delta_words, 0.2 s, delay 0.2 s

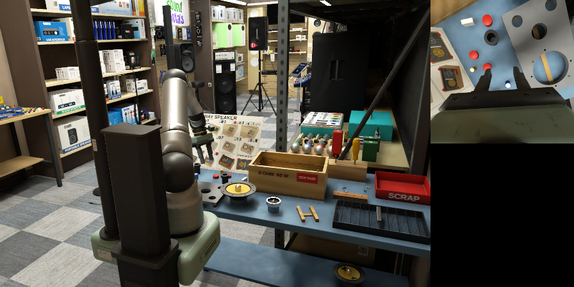R -63 541 1440, 19 96 -18, -67 -1 -74, 49. Base. Camera 655, -1 31 95, 100 4 0

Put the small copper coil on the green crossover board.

R left 92 down 30 away 33 tipaway 1 ccw 5 tipleft 1 B500500500
